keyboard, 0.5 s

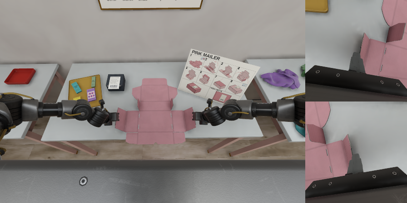R 272 760 345, -10 91 39, 99 11 0, 0. L -236 760 341, 10 91 40, 99 -11 1, 0. Base. Head 0 59. Camera 830, 0 86 52, 100 0 0

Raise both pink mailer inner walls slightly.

R> f1 k1 L> f1 k1
